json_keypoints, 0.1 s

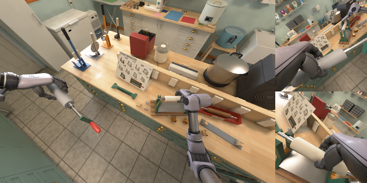R 548 -322 235, 0 14 -99, 100 0 0, 38, tips 15 19 124, 23 72 126, 5 73 125, -13 73 122, -33 71 109. L 440 381 508, -9 -11 -99, -76 64 0, 38, tips 15 -19 125, 23 -72 126, 5 -73 126, -13 -73 121, -33 -71 109. Base. Head 0 60. Camera 226 0 902, 50 0 -87, 0 -100 0
{"right": {"points": [547.6, -338.8, 353.6, 519.0, -322.3, 234.7, 577.0, -322.6, 234.8], "thumb": [15.2, 19.4, 124.4], "index": [22.7, 72.3, 125.5], "middle": [5.0, 72.5, 125.4], "ring": [-13.1, 72.8, 121.6], "little": [-33.1, 70.9, 109.2]}, "left": {"points": [451.4, 393.8, 626.7, 418.1, 399.3, 507.9, 462.6, 361.8, 508.0], "thumb": [14.7, -19.3, 124.8], "index": [22.7, -72.5, 126.3], "middle": [5.0, -72.7, 126.0], "ring": [-13.1, -72.9, 121.5], "little": [-33.1, -71.1, 109.0]}, "base": [0.0, 0.0, 0.000], "head": [0.000, 1.048]}

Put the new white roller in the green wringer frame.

{"right": {"points": [547.0, -338.6, 327.7, 526.2, -322.3, 208.7, 569.5, -322.6, 209.0], "thumb": [16.2, 44.4, 118.4], "index": [21.7, 60.1, 122.6], "middle": [5.0, 64.6, 122.7], "ring": [-13.1, 70.6, 121.5], "little": [-34.1, 69.9, 109.2]}, "left": {"points": [451.7, 394.2, 629.2, 424.2, 394.8, 510.4, 457.2, 367.0, 510.4], "thumb": [16.7, -39.9, 119.8], "index": [23.7, -61.5, 123.2], "middle": [5.0, -65.4, 123.6], "ring": [-15.1, -70.6, 121.6], "little": [-36.0, -69.4, 109.1]}, "base": [0.1, -0.1, 0.000]}
